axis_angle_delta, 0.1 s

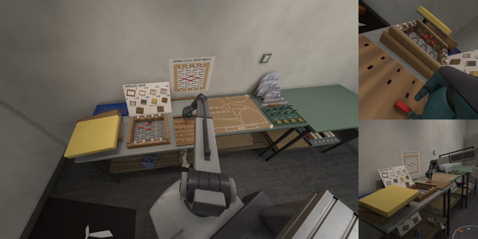R 585 -292 875, 1 0 -100, 42 91 1, 7, tips 15 29 122, 15 66 123, 6 36 87, -9 31 78, -18 32 70. Base. Camera 20 129 1683, 55 -34 -76, -52 -85 0

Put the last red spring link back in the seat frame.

position: -0.2 0.0 -0.3; rotation: 0.40 0.13 -0.91 0.1; gripper: 0.8; thumb: 0.0 0.0 0.0; index: 0.0 0.0 0.0; middle: 0.0 0.0 0.0; ring: 0.0 -0.1 -0.2; little: 0.0 0.1 0.1
base: 0.0 0.0 0.0
